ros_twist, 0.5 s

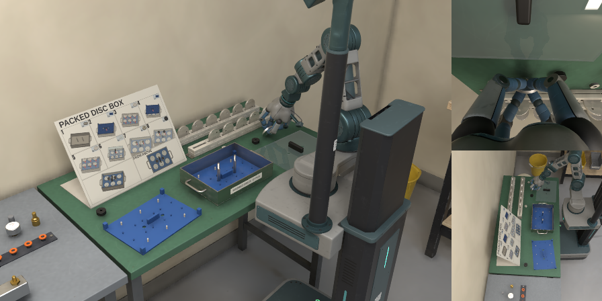R 436 -259 46, 47 -4 -88, 69 65 33, 10, tips 0 -13 156, 14 0 156, 0 16 156, -16 0 156. Base. Camera -651 1220 1022, 57 -64 -51, -74 -67 0

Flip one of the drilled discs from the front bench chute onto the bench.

twist: {linear: {x: 0.018, y: -0.002, z: -0.016}, angular: {x: 0.05, y: 0.43, z: 0.00}}
gripper: {position: 0.064}
thumb: {thumb_x: 0.000, thumb_y: -0.063, thumb_z: 0.001}
index: {index_x: 0.066, index_y: 0.000, index_z: 0.003}
middle: {middle_x: 0.001, middle_y: 0.064, middle_z: 0.006}
ring: {ring_x: -0.063, ring_y: 0.000, ring_z: 0.006}
cmd_vel: {linear: {x: 0.000, y: 0.000}, angular: {z: 0.000}}
